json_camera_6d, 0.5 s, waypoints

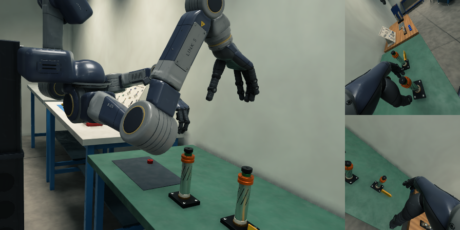R 142 -48 775, -8 98 19, 85 -3 53, 96, tips 15 -12 123, 21 106 124, 4 106 125, -13 107 122, -28 104 102. L 5 51 1156, -10 99 13, -72 -16 68, 60, tips 15 -9 124, 24 -84 126, 6 -84 125, -10 -40 65, -22 -40 58. Base. Camera 549, 8 -98 -19
{"right": {"position": [0.142, -0.048, 0.775], "rotation": [-0.527, -0.201, 0.826, 0.846, -0.030, 0.533], "gripper": 0.096, "thumb": [0.015, -0.012, 0.123], "index": [0.021, 0.106, 0.124], "middle": [0.004, 0.106, 0.125], "ring": [-0.013, 0.107, 0.122], "little": [-0.028, 0.104, 0.102]}, "left": {"position": [0.005, 0.051, 1.156], "rotation": [-0.689, 0.027, -0.724, -0.718, -0.161, 0.677], "gripper": 0.060, "thumb": [0.015, -0.009, 0.124], "index": [0.024, -0.084, 0.126], "middle": [0.006, -0.084, 0.125], "ring": [-0.010, -0.040, 0.065], "little": [-0.022, -0.040, 0.058]}, "base": [0.000, 0.000, 0.000]}

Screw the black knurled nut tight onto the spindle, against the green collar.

{"right": {"position": [0.142, -0.047, 0.775], "rotation": [-0.527, -0.202, 0.825, 0.846, -0.030, 0.533], "gripper": 0.096, "thumb": [0.015, -0.012, 0.123], "index": [0.021, 0.106, 0.124], "middle": [0.004, 0.106, 0.125], "ring": [-0.013, 0.107, 0.122], "little": [-0.028, 0.104, 0.102]}, "left": {"position": [-0.027, 0.033, 1.160], "rotation": [-0.567, 0.017, -0.823, -0.817, -0.136, 0.560], "gripper": 0.060, "thumb": [0.015, -0.009, 0.124], "index": [0.024, -0.084, 0.126], "middle": [0.006, -0.084, 0.125], "ring": [-0.010, -0.040, 0.066], "little": [-0.021, -0.039, 0.059]}, "base": [0.000, 0.000, 0.000]}
